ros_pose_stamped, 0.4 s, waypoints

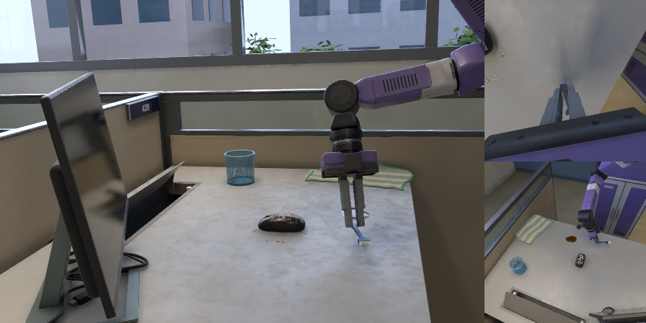R 380 -87 802, -13 39 -91, -95 -31 0, 12. Camera 323 945 1184, 27 -94 -23, -96 -26 -5
pose: {position: {x: 0.3802, y: -0.0869, z: 0.8022}, orientation: {x: -0.793, y: 0.573, z: 0.168, w: 0.122}}
gripper: {position: 0.0124}

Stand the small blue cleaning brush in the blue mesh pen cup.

pose: {position: {x: 0.4034, y: -0.1162, z: 0.8875}, orientation: {x: -0.820, y: 0.549, z: 0.135, w: 0.092}}
gripper: {position: 0.0101}
